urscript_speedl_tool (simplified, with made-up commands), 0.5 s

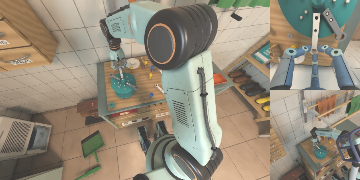R -109 463 450, 0 100 0, -98 0 20, 19, tips 0 -20 147, 14 8 146, -14 8 146. Base. Camera 596, 0 87 50, 100 0 0

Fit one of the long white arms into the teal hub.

speedl(in_tool([0.000, -0.002, 0.007, 0.00, 0.00, 0.00]), a=5)
rq_move(248)
set_thumb([0.000, -0.011, 0.005])
set_index([0.011, 0.005, 0.006])
set_middle([-0.011, 0.005, 0.006])
set_base([0.000, 0.000, 0.000])
